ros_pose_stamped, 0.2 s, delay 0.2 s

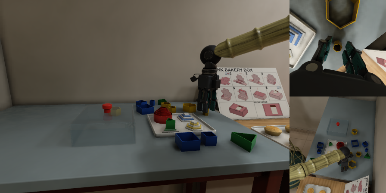R 728 -441 39, -1 -1 -100, 11 -99 1, 42. Camera 234 107 233, 88 -42 -21, -42 -91 1
pose: {position: {x: 0.7277, y: -0.4412, z: 0.0390}, orientation: {x: 0.998, y: 0.056, z: -0.005, w: 0.005}}
gripper: {position: 0.0420}

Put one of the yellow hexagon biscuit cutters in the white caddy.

pose: {position: {x: 0.7272, y: -0.4407, z: 0.0350}, orientation: {x: 0.998, y: 0.056, z: -0.004, w: 0.004}}
